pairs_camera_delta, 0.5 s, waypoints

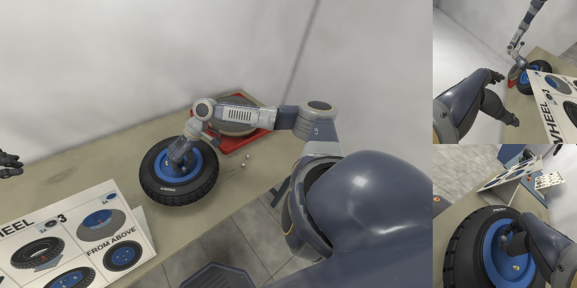R -118 88 617, 0 67 74, -84 40 -37, 4, tips 16 35 124, 15 62 125, 7 45 62, -10 43 56, -22 42 51. L -449 89 340, 25 24 94, -74 67 3, 96, tips 15 12 123, 21 -105 125, 4 -106 125, -13 -107 122, -29 -105 102. Base. Camera 1455, 0 -67 -74

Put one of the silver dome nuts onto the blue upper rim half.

R: position x=+0 y=+1 z=+1 grip=+1 thumb thumb_x=+0 thumb_y=-2 thumb_z=+0 index index_x=+0 index_y=+2 index_z=+0 middle middle_x=+0 middle_y=-1 middle_z=+1 ring ring_x=+0 ring_y=+0 ring_z=+0 little little_x=+0 little_y=+0 little_z=+0 | L: position x=+0 y=+0 z=+0 thumb thumb_x=+0 thumb_y=+0 thumb_z=+0 index index_x=+0 index_y=-1 index_z=+0 ring ring_x=+0 ring_y=+1 ring_z=+0 little little_x=+0 little_y=-1 little_z=+0 | base forward=+0 left=+0 turn_left=+0.0
